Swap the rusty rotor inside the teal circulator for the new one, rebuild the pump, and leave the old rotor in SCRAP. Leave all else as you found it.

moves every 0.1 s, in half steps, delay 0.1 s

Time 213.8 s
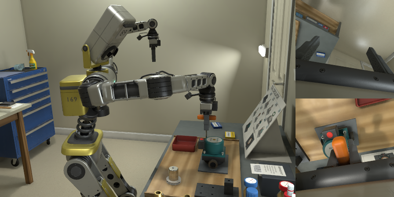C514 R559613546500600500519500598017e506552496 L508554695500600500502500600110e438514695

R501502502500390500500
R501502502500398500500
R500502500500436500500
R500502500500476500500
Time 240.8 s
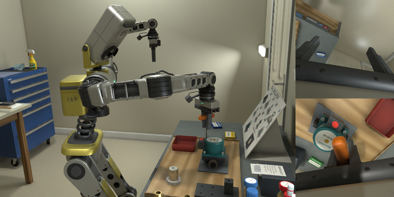C514 R559612546500600500454500589017e506552497 L508554695500600500502500600110e438514695

R500446496500544500500
R502432477500562500500
R503430452500572500500
R506456421500576500500
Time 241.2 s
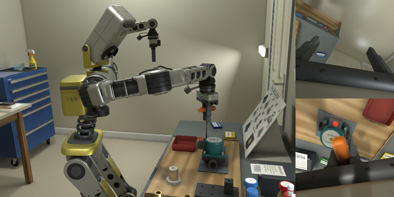C514 R559601544500600500481500598017e505547496 L508554695500600500502500600110e438514695

R507490396501576502500
R508508385501576502500
R508510385500576500500e468502453
R506510386497576499500
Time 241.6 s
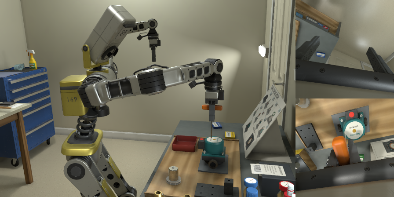C514 R560596527500600500530500596017e499546486 L508554695500600500502500600110e438514695

R506508386497576499500
R506510386500574500500
R508510385500574500500
R506510386500576500500
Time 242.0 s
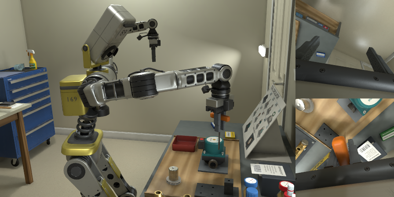C514 R562598499500600500580500559017e493547478 L508554695500600500502500600110e438513695

R507514392498576501500
R505536415498576501500
R503558443497572499500
R501556470499562498500
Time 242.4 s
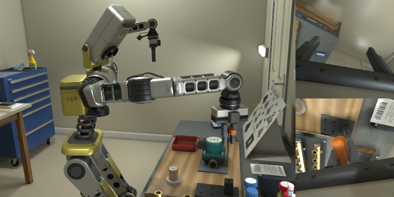C514 R563603477499600500600501507017e492550476 L508554695500600500502500600110e438513695

R500540491499548498500e501508497
R500526500500528500500
R502518504
R501518502
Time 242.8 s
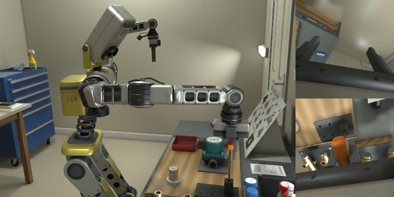C514 R563612473500600500596500471017e491553475 L508554695500600500502500600110e438514695

R500518500
R500512500
R500504500
hold
